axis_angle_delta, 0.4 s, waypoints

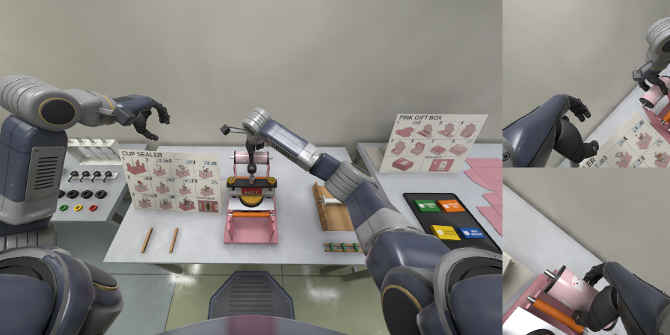R 588 1 969, -21 0 -98, 98 -1 -21, 49, tips 15 14 124, 24 78 125, 6 78 126, -10 42 56, -22 41 51. L 502 272 1191, 25 -7 -97, -93 25 -26, 44, tips 15 -17 124, 24 -76 125, 6 -76 125, -10 -40 66, -21 -40 59. Base. Head 0 52. Camera 110 2 1508, 61 0 -79, 0 -100 0

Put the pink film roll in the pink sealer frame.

right position: 0.0 -0.1 -0.3; rotation: 0.69 -0.70 0.20 0.3; gripper: 3.4; thumb: 0.2 3.1 -0.7; index: -0.1 -1.7 -0.3; middle: -0.1 -1.9 -0.6; ring: 0.0 0.0 0.0; little: 0.1 -0.1 0.0
left position: 0.0 -0.1 0.0; rotation: 0.93 0.13 -0.35 0.1; thumb: 0.0 0.0 0.0; index: 0.0 0.0 0.0; middle: 0.0 0.0 0.0; ring: 0.0 0.0 0.0; little: 0.0 0.0 0.0
base: 0.0 0.0 0.0
head: -0.2 -0.1
